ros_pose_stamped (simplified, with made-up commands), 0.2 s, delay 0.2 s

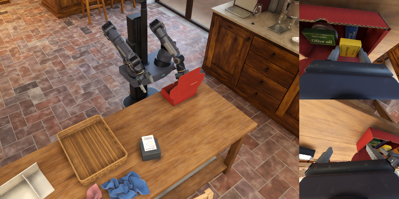R 385 -251 913, 49 21 -85, -40 92 0, 110. L 468 53 828, 45 0 -89, 0 100 0, 59. Base. Camera 1478 -1025 2112, -58 41 -71, 58 81 0
right_pose: {position: {x: 0.3854, y: -0.2514, z: 0.9134}, orientation: {x: -0.197, y: 0.940, z: 0.057, w: 0.271}}
right_gripper: {position: 0.1097}
left_pose: {position: {x: 0.4678, y: 0.0534, z: 0.8276}, orientation: {x: -0.001, y: 0.973, z: 0.001, w: 0.231}}
left_gripper: {position: 0.0589}
base: {forward: 0.0000, left: 0.0000, turn_left: 0.000}

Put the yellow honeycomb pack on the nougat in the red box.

left_pose: {position: {x: 0.4673, y: 0.0540, z: 0.7925}, orientation: {x: -0.001, y: 0.972, z: -0.001, w: 0.235}}
left_gripper: {position: 0.0709}
base: {forward: -0.0001, left: 0.0002, turn_left: 0.000}
